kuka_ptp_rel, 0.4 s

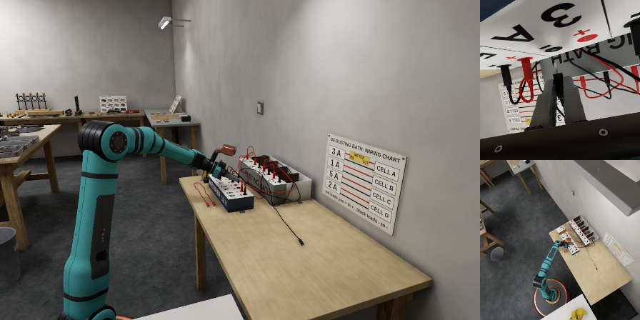R joints -34 10 105 -74 58 105, 788 268 119, 77 -47 -44, 52 86 0, 10. Camera 77 -890 619, 51 81 -28, 85 -53 1

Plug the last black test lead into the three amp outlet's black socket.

PTP_REL {A1 0.08, A2 0.55, A3 0.66, A4 -0.77, A5 -0.38, A6 1.37}
GRIP(0.0)
